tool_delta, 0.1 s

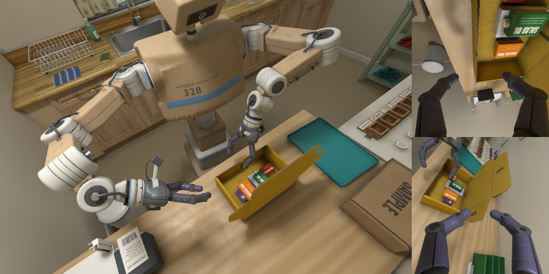R -66 465 171, 85 50 16, 48 -64 -59, 34, tips 0 -25 146, 0 25 147. L 51 637 363, -35 83 -43, 60 -15 -79, 78, tips 0 48 146, 0 -47 147. Base. Camera 1609, -9 80 60, 99 12 0

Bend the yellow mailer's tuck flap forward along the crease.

R499501501500500500501t500500500i500500500 L499493500502500503501t500500500i500499500 B507490520
